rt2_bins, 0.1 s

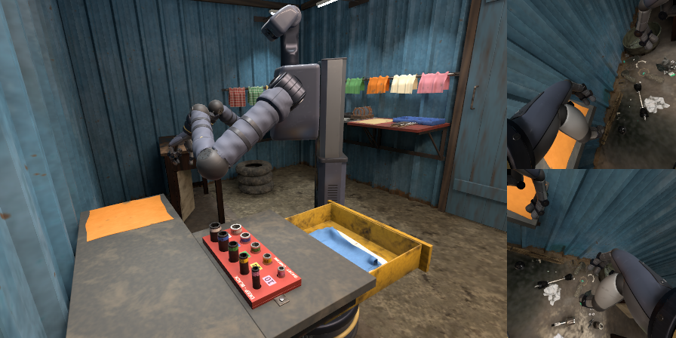R 493 -97 928, 0 0 -100, 98 18 0, 51, tips 15 14 124, 24 80 125, 6 80 125, -10 40 66, -21 39 59. L 494 95 927, 0 0 -100, -98 18 0, 51, tips 15 -14 124, 24 -80 125, 6 -80 125, -10 -40 66, -22 -40 59. Base. Camera 82 1130 1207, 11 -95 -29, -99 -10 -5

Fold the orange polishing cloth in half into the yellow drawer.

0 128 128 128 128 128 128 120 128 128 128 128 128 128 128 128 128 128 128 128 128 128 128 128 128 128 128 128 128 119 128 128 128 128 128 128 128 128 128 128 128 128 128 128 128 128 128 140
